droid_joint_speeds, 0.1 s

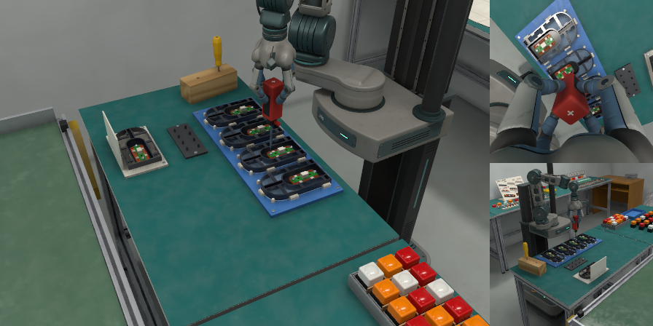R joints 63 -97 -12 124 1 69 113, 353 -4 1024, 0 0 -100, 18 -98 0, 35, tips 0 -27 156, 26 0 157, 0 27 156, -28 0 157. Torso joints 581. Base. Camera 936 941 1675, -37 -69 -62, -88 47 -1

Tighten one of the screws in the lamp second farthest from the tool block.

[0.01, 0.00, 0.03, 0.05, 0.00, -0.07, 0.17, 0.87, 0.000, 0.000, 0.000, 0.000, 0.000, 0.000, 0.000, 0.000, 0.000, 0.000, 0.000, 0.000, 0.000, 0.000, 0.000, 0.00]
